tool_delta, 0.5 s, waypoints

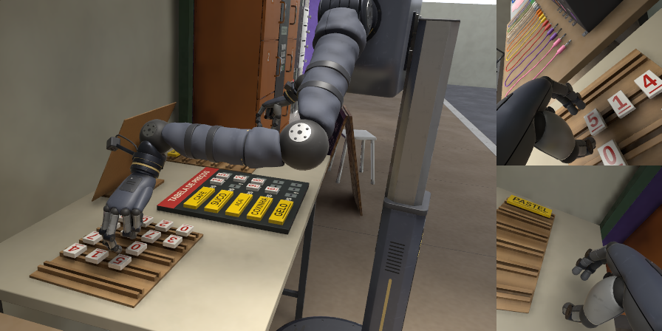R 93 365 1591, -20 97 -14, -85 -10 52, 43, tips 15 18 125, 24 75 126, 6 76 125, -10 40 66, -22 39 59. L -231 423 747, 0 100 0, 37 0 93, 42, tips 15 -18 124, 23 -76 125, 6 -75 125, -10 -40 66, -22 -39 60. Base. Camera 1344, 2 32 95, 100 -6 0

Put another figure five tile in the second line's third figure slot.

R500500500500500500501t500500500i500499500m500500500r500500500l500500500 L503487524500501495501t500500500r500500500l500500500 B500500500
